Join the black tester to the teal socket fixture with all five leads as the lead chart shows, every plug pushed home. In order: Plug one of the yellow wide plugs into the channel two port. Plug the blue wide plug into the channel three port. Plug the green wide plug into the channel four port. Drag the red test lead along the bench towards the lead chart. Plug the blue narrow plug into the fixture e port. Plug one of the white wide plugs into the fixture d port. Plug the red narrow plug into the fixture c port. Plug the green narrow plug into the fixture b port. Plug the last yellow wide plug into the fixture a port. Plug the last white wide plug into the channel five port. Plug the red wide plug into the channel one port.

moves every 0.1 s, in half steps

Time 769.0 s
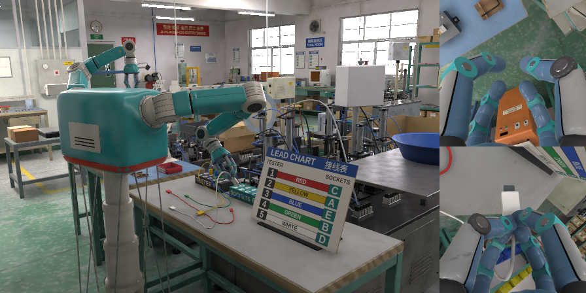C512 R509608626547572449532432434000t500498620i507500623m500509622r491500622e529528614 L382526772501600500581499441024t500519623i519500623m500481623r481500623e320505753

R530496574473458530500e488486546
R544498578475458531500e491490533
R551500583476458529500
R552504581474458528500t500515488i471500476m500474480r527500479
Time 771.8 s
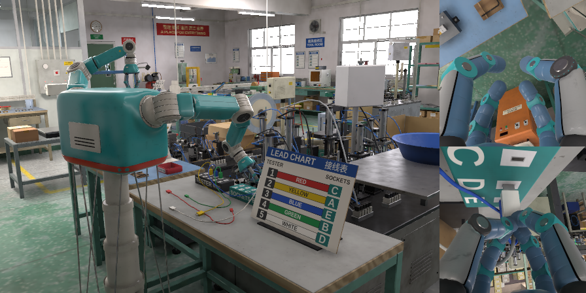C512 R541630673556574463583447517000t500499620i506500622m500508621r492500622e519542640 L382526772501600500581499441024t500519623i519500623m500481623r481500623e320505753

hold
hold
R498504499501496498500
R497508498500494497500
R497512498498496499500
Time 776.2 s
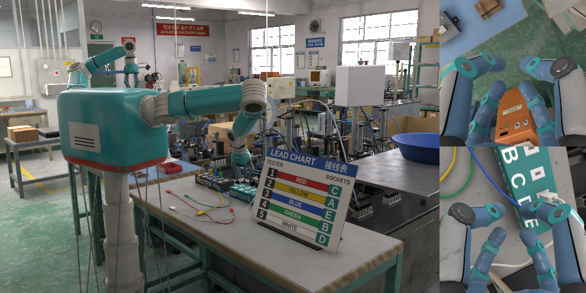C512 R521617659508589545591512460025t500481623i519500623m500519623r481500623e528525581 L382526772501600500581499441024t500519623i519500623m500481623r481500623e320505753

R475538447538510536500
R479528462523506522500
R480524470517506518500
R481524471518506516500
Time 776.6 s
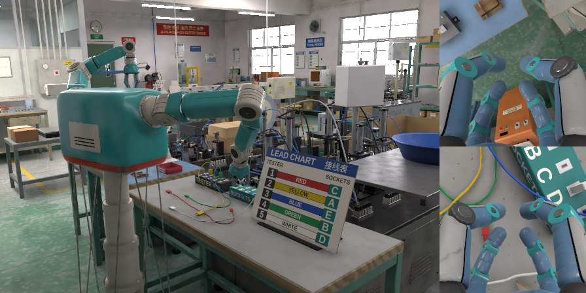C512 R516623651496579561584536459025t500481623i519500623m500519623r481500623e524529569 L382526772501600500581499441024t500519623i519500623m500481623r481500623e320505753

R481524468516504515500
R481532471513504512500
R482540474512504511500
R485544474508502509500
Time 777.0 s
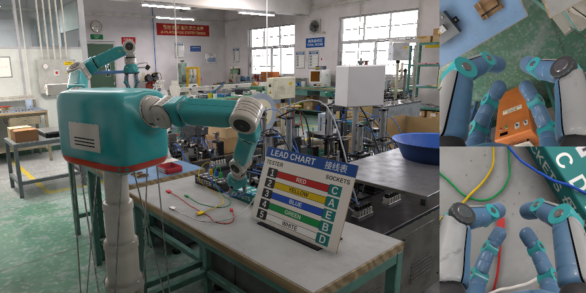C512 R512631645490572569579548461025t500481623i519500623m500519623r481500623e521538560 L382526772501600500581499441024t500519623i519500623m500481623r481500623e320505753

R488552476505502506500
R488558479
R492540487
hold
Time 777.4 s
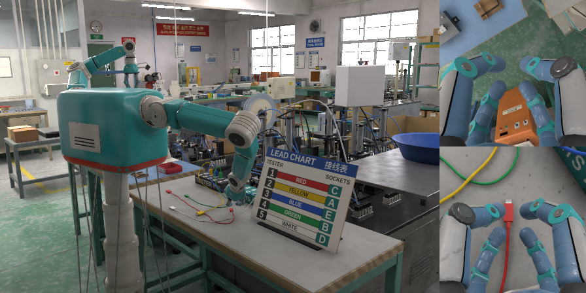C512 R510641642489571570578550461025t500481623i519500623m500519623r481500623e518549556 L382526772501600500581499441024t500519623i519500623m500481623r481500623e320505753

hold
hold
R494514501502502501500
R489532504
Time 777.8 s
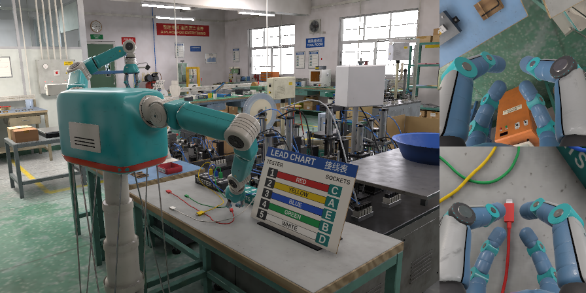C512 R509643642490570570577550461025t500481623i519500623m500519623r481500623e517551556 L382526772501600500581499441024t500519623i519500623m500481623r481500623e320505753

R489534504500502500500
R493528502
R496522499
R498516499
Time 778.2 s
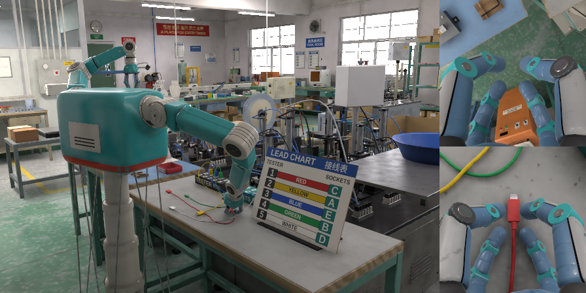C512 R508649643490570570577550461025t500481623i519500623m500519623r481500623e516558556 L382526772501600500581499441024t500519623i519500623m500481623r481500623e320505753

R498512499
R498510499
Rr497500501
Rm500503502
R501506498r494500502
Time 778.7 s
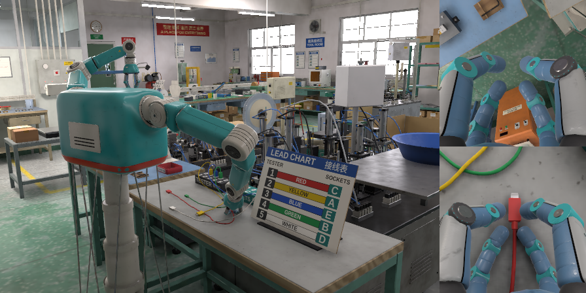C512 R508650643490570570577550461021t500481623i519500623m500515621r485500621e515559556 L382526772501600500581499441024t500519623i519500623m500481623r481500623e320505753

Rm500505503
Rt500504500i496500500m500501502r499500502
R500508497t500505500m500499502r501500502
R501510498t500505500i495500500m500498502
Rt500505500i495500500m500498502r501500502
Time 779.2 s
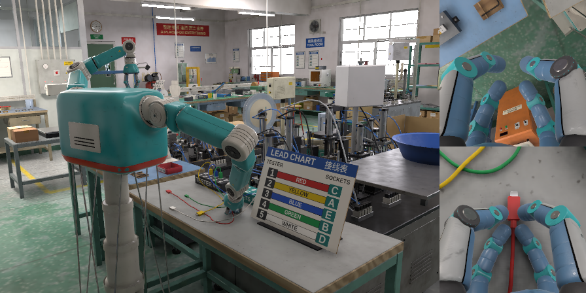C512 R508651643490570570577550461012t500486623i515500623m500511621r489500621e515560557 L382526772501600500581499441024t500519623i519500623m500481623r481500623e320505753

R498508499t500505500i495500500m500499502r501500502
R500510497t500505500i495500500m500504502r501500502
Rt500505500i495500500r496500502
R501510498t500505500i495500500m500505501
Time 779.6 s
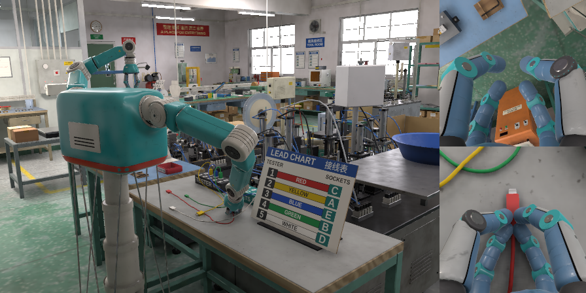C512 R508651643490570571577550461005t500491623i510500623m500509622r492500622e515560557 L382526772501600500581499441024t500519623i519500623m500481623r481500623e320505753

Rt500505500i495500500
R500510497t500506500i494500500
Rt500507499i494500501
Rt500508498i498500498
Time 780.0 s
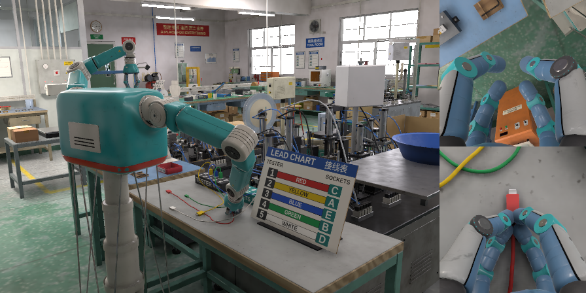C512 R508651643490570571577550461002t500494625i508500626m500510621r491500621e515560557 L382526772501600500581499441024t500519623i519500623m500481623r481500623e320505753

Rt500510494i487500492m500495498r506500498
Rt500510494i486500491m500494498
Rt500510494i486500493r507500497
Rm500494498
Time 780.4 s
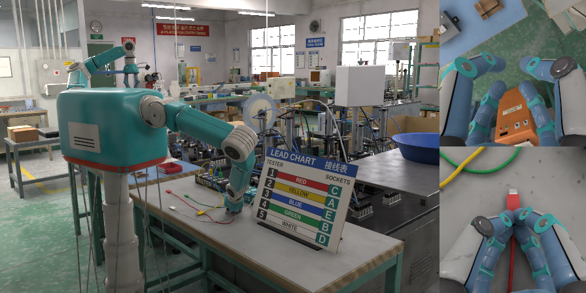C512 R508651643490570571577550461001t500494625i508500625m500509621r492500622e515560556 L382526772501600500581499441024t500519623i519500623m500481623r481500623e320505753

R501504498
R501498498
R501490498
R500484497
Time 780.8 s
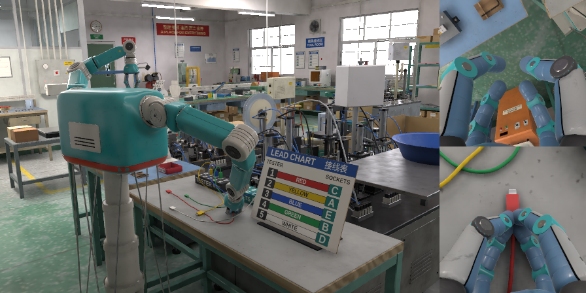C512 R508650643490570570577550461001t500495625i507500625m500509622r491500622e515559556 L382526772501600500581499441024t500519623i519500623m500481623r481500623e320505753

R498476499
R498468499m500494497
R500462500
R500464500
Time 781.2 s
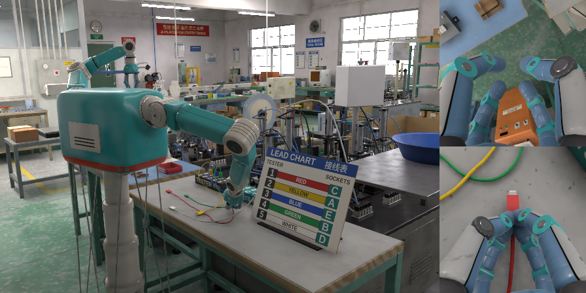C512 R508644643490571570577550460000t500495624i507500625m500509622r492500622e516554555 L382526772501600500581499441024t500519623i519500623m500481623r481500623e320505753

R500476500
hold
hold
hold
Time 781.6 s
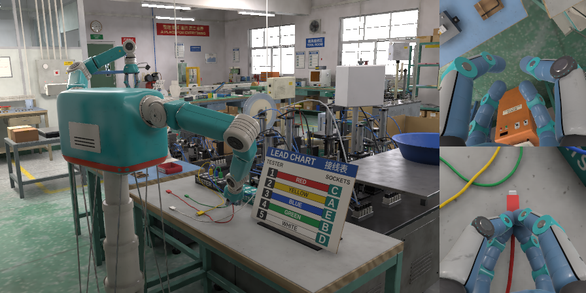C512 R508642643490571570577550460000t500495624i507500625m500509622r492500622e516551555 L382526772501600500581499441024t500519623i519500623m500481623r481500623e320505753

hold
R506480519488498493500
R513464537476494485500e538454556
R518456543472492481500e535452556
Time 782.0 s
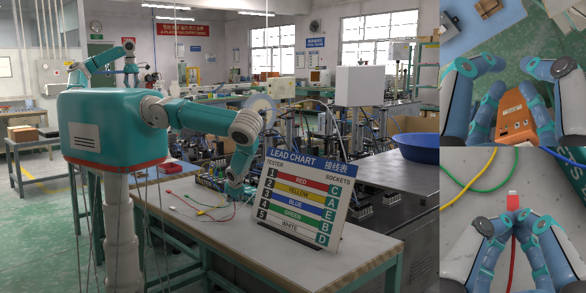C512 R510638647493577564580542458000t500495624i507500625m500509622r492500622e521546561 L382526772501600500581499441024t500519623i519500623m500481623r481500623e320505753

R517450545464492478500e530464560
R516440552456490475500e530476570
R508436553455488474500e529486581
R499438549453488473500
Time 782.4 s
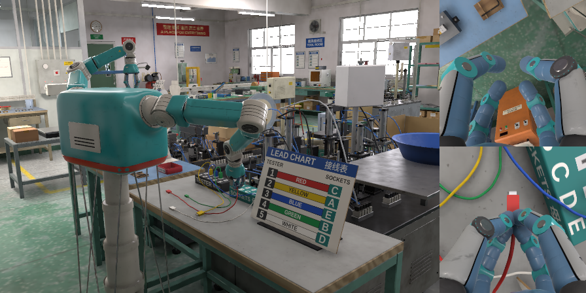C512 R513627657504593538589513457000t500495624i507500625m500509622r492500622e527541576 L382526772501600500581499441024t500519623i519500623m500481623r481500623e320505753

R492438544453490473500
R485440536453490473500
R490448530452488474500
R500458527450488477500
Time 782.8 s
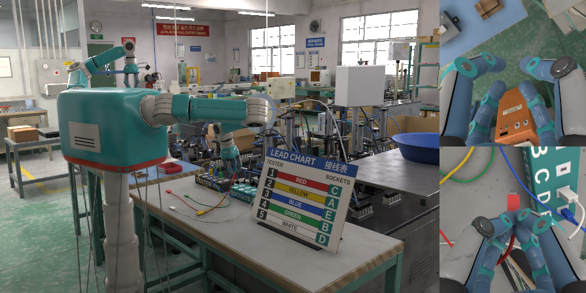C512 R512615665522597504592480467000t500495624i507500625m500509622r492500622e531541600 L382526772501600500581499441024t500519623i519500623m500481623r481500623e320504753

R512472524450488480500
R524482521448490483500
R534494521446490485500
R542506524448490486500e470504595
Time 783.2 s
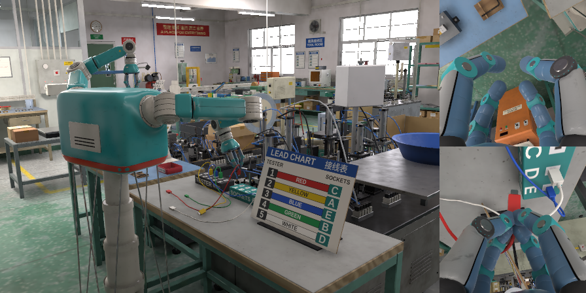C512 R518611669536588469590459487000t500495624i507500625m500509622r492500622e527541623 L382526772501600500581499441024t500519623i519500623m500481623r481500623e320504753

R547522530456492489500e464502588
R551536538468494493500e460518580
R549544539481496496500
R541548535
